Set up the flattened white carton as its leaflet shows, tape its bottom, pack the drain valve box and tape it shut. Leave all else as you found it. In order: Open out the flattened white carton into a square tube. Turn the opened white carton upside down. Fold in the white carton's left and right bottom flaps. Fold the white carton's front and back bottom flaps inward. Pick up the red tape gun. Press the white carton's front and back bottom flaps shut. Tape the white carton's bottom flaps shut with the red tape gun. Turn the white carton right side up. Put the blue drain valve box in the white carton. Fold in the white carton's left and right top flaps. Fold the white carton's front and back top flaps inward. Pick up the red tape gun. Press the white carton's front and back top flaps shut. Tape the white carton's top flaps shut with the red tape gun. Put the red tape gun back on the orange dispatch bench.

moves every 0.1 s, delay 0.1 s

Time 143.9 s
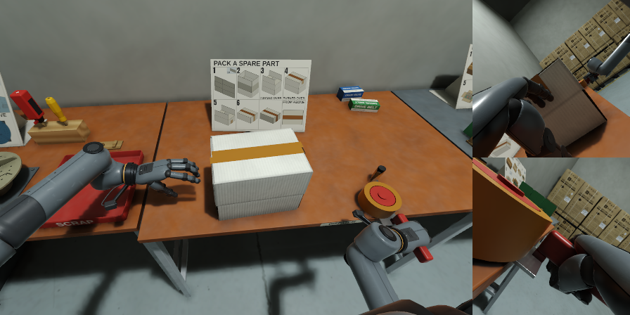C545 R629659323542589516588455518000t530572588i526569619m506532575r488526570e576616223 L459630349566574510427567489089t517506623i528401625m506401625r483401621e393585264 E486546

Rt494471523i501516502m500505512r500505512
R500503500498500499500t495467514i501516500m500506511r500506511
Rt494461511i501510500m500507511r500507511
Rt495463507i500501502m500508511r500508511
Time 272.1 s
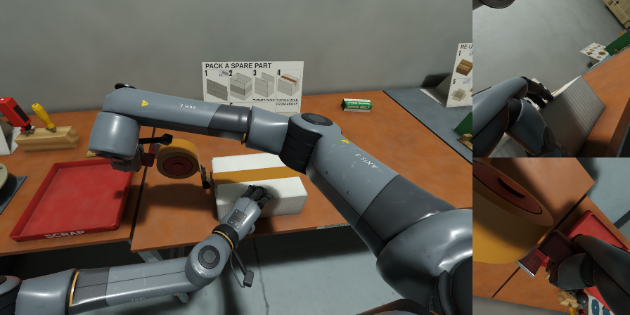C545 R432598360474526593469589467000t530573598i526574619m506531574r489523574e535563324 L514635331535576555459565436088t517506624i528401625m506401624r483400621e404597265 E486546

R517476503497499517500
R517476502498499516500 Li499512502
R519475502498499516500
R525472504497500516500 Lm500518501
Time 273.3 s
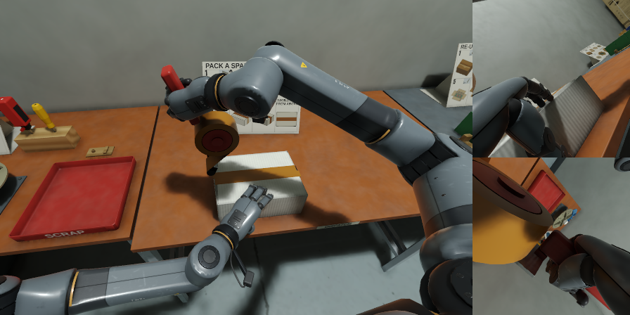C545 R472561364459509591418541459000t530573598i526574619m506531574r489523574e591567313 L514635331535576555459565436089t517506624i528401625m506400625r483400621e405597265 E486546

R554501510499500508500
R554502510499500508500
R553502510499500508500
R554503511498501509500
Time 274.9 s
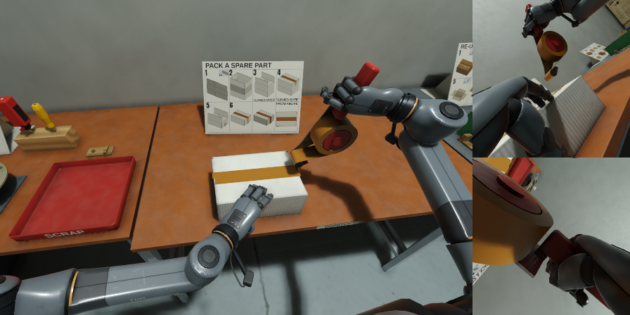C545 R564564377458491590410487457000t530572598i526574619m506531574r489524574e606600265 L514635331535576555459565436089t517506624i528401625m506401624r483400621e404596265 E486546

R548523508497500513500e492506505
R547524508497500513500e493504509
R543527508497500514500e493503511
R529538507497500513500e489506510 Lm500519501
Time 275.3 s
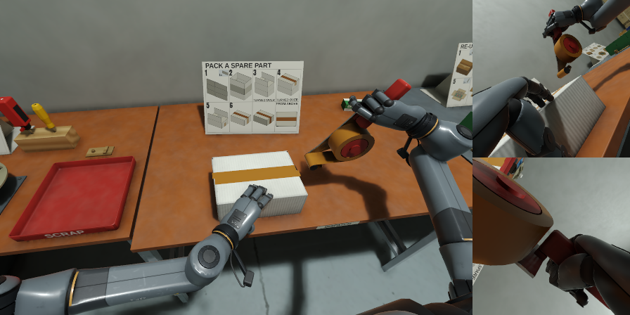C545 R585573380460486591415469458000t530572598i526574619m506531574r489524574e602603267 L514635331535576555459565436088t517506624i528401625m506401624r483400621e404597265 E486546

R514549505497500512500e485510508
R504554504498500511500e482512508
R499551503498500509500e483511509
R498532502498500505500e489506506 Li499512502
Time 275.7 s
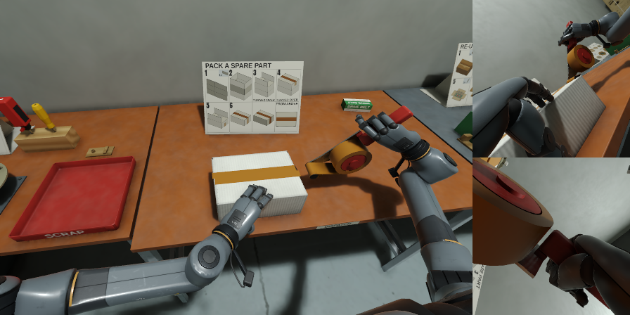C545 R594592382463480591422454458000t530572598i526574619m506531574r489524574e596606272 L514635331535576555459565436088t517506624i528401625m506401625r483400621e404597265 E486546

R498511502498500502500e496502501
Re500500499
hold
R499501501i499490497 Lm500519500
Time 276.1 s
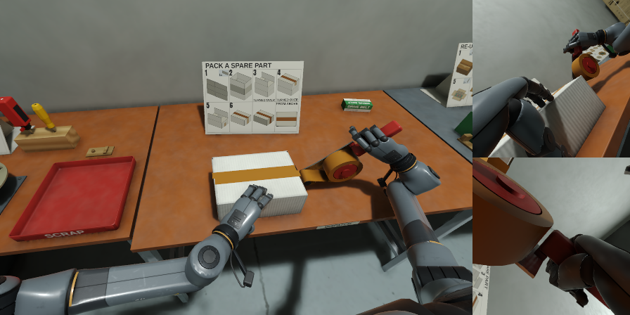C545 R594600382464479591424450459000t530572598i526574619m506531574r489524574e593608274 L514635331535576555459565436089t517506624i528401625m506401625r483400621e404597265 E486546

R493504500498500498500
R486507499497499497500
R482503498497499498500
R480497499
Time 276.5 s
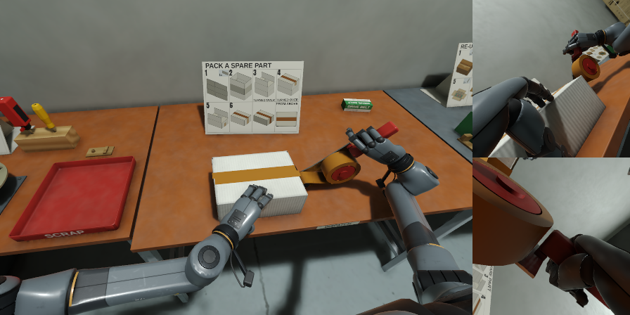C545 R591602381463482591423451459000t530572598i526573619m506531574r489524574e593608272 L514635331535576555459565436088t517506624i528401625m506401625r483400621e404597265 E486546

R480493499
R482492499 Li499511502m500518500
R488495499
R493498500
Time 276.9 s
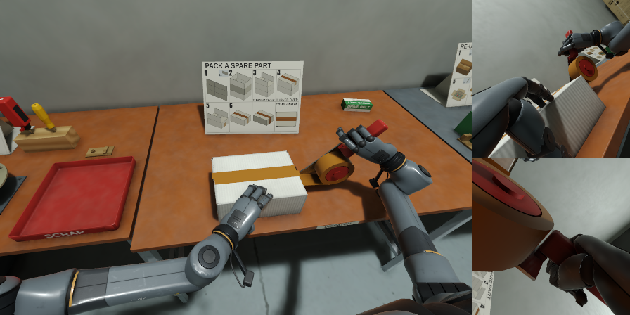C545 R583599380462483591422453459000t530572598i526573618m506531574r488525576e592611267 L514635331534576556459565436088t517506624i528401625m506401625r483400621e404597265 E486546

Ri499491497
R496500502
R495500502r500498495
R490498501
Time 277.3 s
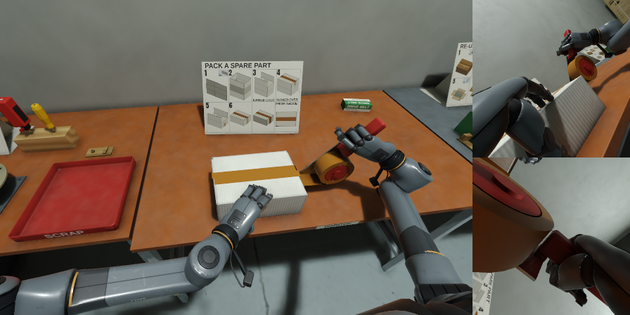C545 R582599380461484591421455458000t530572598i526573618m506531574r488525576e592610267 L514635331534576556459565436088t517506624i528401625m506401625r483400621e404597265 E486546

R486496500
R488497500
R493499500 Lm500517500
Ri499491497 Li499510501
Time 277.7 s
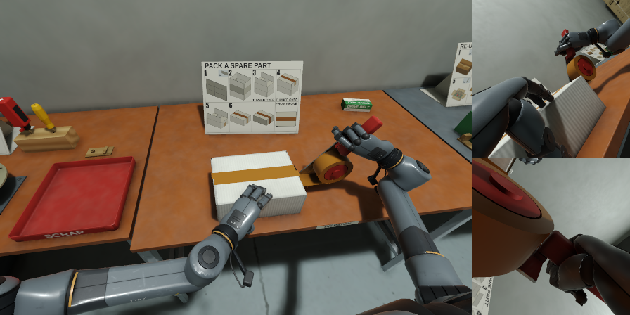C545 R579597380460484590421456458000t530572598i526572618m506532574r488526576e592611266 L514635331534576556459565436088t517506624i528402625m506402624r483400621e404597265 E486546

hold
R496499501
R495495501i499491497 Li499509501m500516501
R495491501 Lm500515501
R496488502
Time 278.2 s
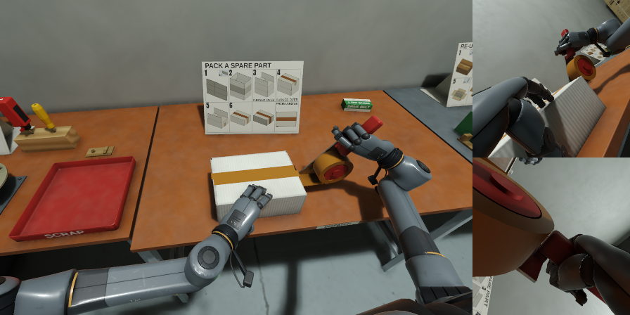C545 R579597380460484590421457457000t530572598i526572617m506532574r488526576e592611266 L514635331534576556459566436087t517506624i528402625m506402624r483400621e404597265 E486546

R496487502 Li499508502
R496487502
R496488501 Lm500515501
R496487501498502506500
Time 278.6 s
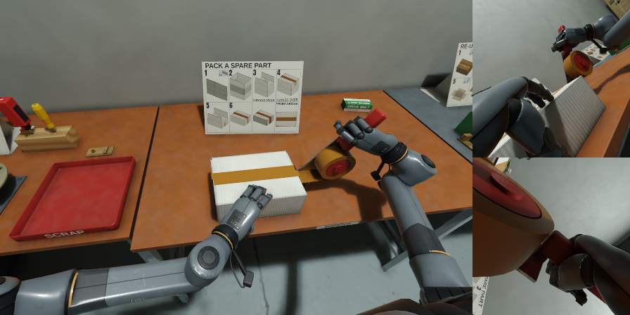C545 R579591380460484590421457457000t530572598i526572616m506532574r488526576e594610266 L514635331534576556459565436088t517506624i528401625m506401624r483400621e404597265 E486546

R496485502498502505500 Lm500515501
R496484502498502504500
R495483501498502503500
R492480501499502500500 Lm500515501
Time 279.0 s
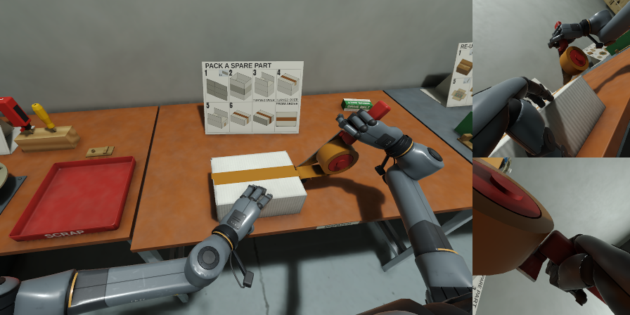C545 R578585380460485590419459457000t530571598i526571616m506532574r488526576e596608266 L514635331534576556459565436088t517506624i528401625m506401624r483400621e404597265 E486546

R487477500500502496500
R481477500500502491500
R479478499501501488500i499490497 Lm500515501
R472484498501500485500 Li499509501
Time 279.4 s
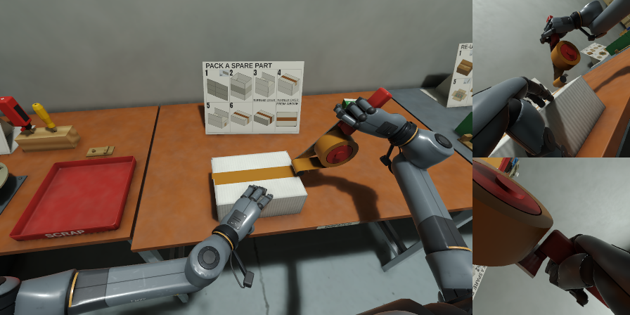C545 R573576379460488591415469458000t530572598i526572616m506532574r488525574e600606264 L514635331535576555459565436089t517506624i528401625m506401625r483400621e405597265 E486546

R465491497501501483500
R458498496501501482500i499490496
R453502496501500482500
R451501496501499482500 Lm500515501
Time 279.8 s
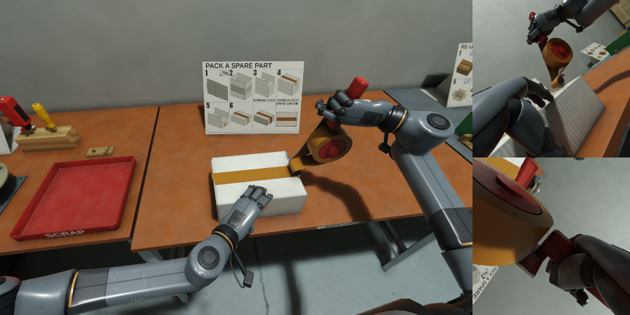C545 R557572377459496591409493459000t530573598i526573616m506531574r488524574e606601263 L514635331535576556459565436089t517506624i528401625m506401625r483400621e404597265 E486546

R450500496501499483500
R453501496501500486500
R458502497501500489500
R466503498500499493500 Li499509502
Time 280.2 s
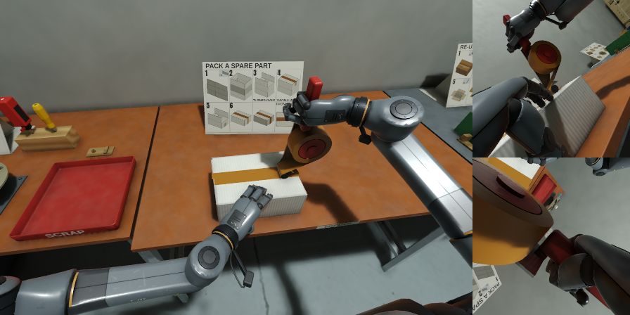C545 R536572374459503591410515459000t530573597i526573615m506531574r489524574e611592268 L514635331534576556459565436089t517506624i528401624m506400625r483400621e405597265 E486546

R474503499500500496500
R485502500
hold
hold
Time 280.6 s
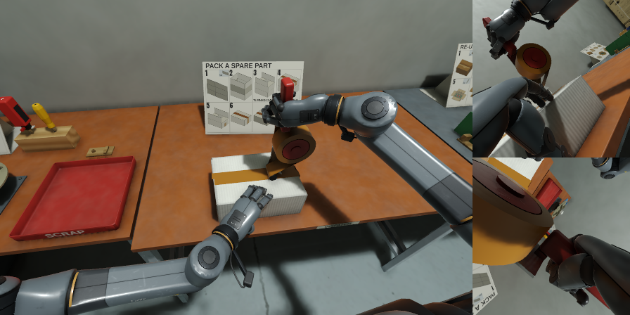C545 R524572372459506591412522459000t530573597i526572615m506531574r489524574e613586273 L514635331534576556459565436089t517506624i528401625m506400625r483400621e405597265 E486546

hold
R488501503e495503508
R474500503e494499516
R467500501e496493519 Li499510502
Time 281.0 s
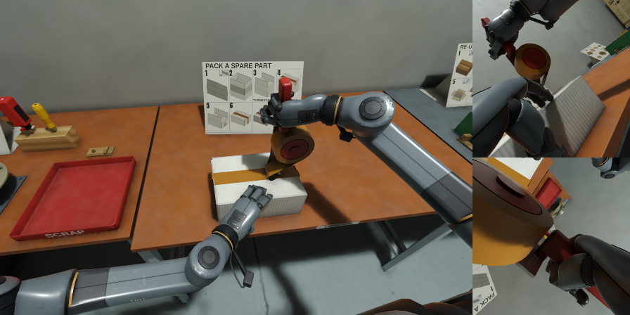C545 R522572372459506591412522459000t530573597i526572615m506531574r489524574e612587275 L514635331534576556459565436089t517506624i528401625m506400625r483400621e404597265 E486546

R466500499e497490519
R467500497500499500500e496488521
R467500497e495487522 Lm500515500
R467500497e494486523
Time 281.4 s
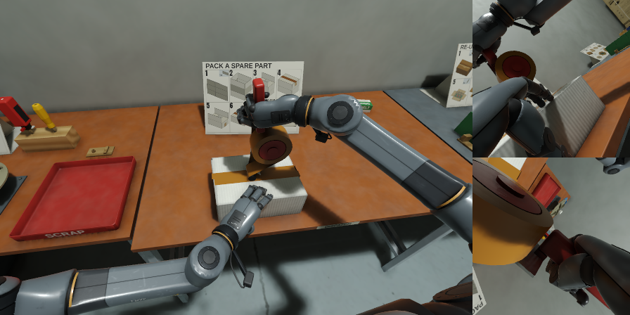C545 R507572371459505591412522459000t530573597i526573615m506531574r489524574e610583283 L514635331535576555459565436089t517506624i528401625m506400625r483400621e405597265 E486546

R467500498e492485524 Li499510501
R466500497e489487525
R467500497e485493524
R469500497 Lm500515501
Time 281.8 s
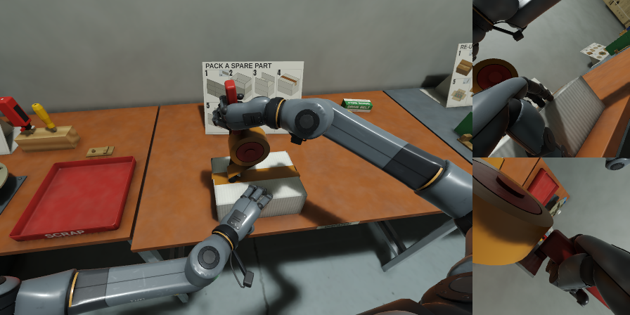C545 R492572369459505591412522459000t530573597i526573615m506531574r489524574e606578294 L514635331535576555459565436089t517506624i528401625m506401624r483400621e404597265 E486546

R469500498499500498500
R463501497500500492500 Li499510502
R457502495501500487500
R459506495501500484500
